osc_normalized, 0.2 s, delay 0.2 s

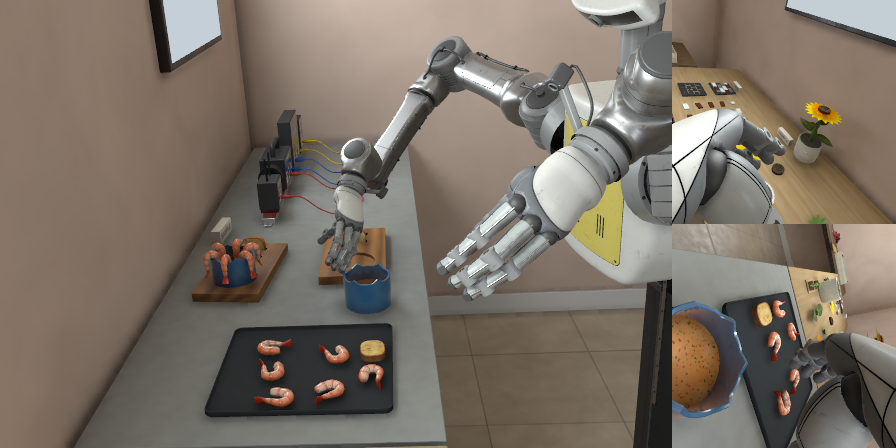R 533 -352 123, 57 4 -82, -8 100 0, 104, tips 7 -24 126, 25 126 127, 6 126 127, -11 127 123. L 461 413 447, 65 -39 -65, -49 -87 3, 104, tips 9 10 133, 25 -112 135, 6 -113 135, -11 -113 131. Camera 675 1113 756, -10 -93 -36, -99 13 -7

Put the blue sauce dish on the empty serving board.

[-0.053, 0.002, -0.071, 0.000, 0.000, 0.000, -1.00, 0.000, 0.000, 0.000, 0.000, 0.000, 0.000, 0.000, 0.000, 0.000, 0.000, 0.000, 0.000, -0.003, 0.001, 0.001, 0.000, 0.000, 0.000, -1.00, 0.000, 0.000, 0.000, 0.000, 0.000, 0.000, 0.000, 0.000, 0.000, 0.000, 0.000, 0.000]
